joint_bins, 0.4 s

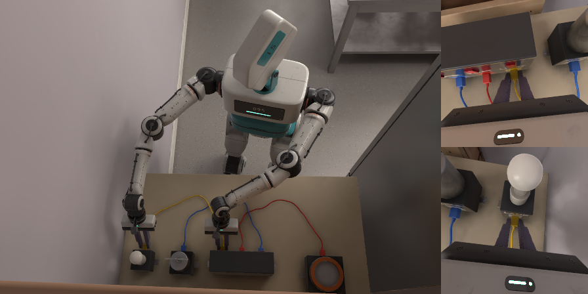R joints 91 34 -104 41 104 -55 -6, 732 -354 41, 46 10 -88, 21 -98 0, 21. L joints 93 -12 -108 39 82 -70 68, 664 -31 41, 43 10 -90, 22 -98 0, 21. Torso joints 328. Base. Camera 867 105 1594, -38 -15 -91, -25 97 -6

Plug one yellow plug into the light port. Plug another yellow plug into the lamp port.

126 122 130 118 130 126 123 0 126 127 128 124 127 130 124 0 128 128 128 128
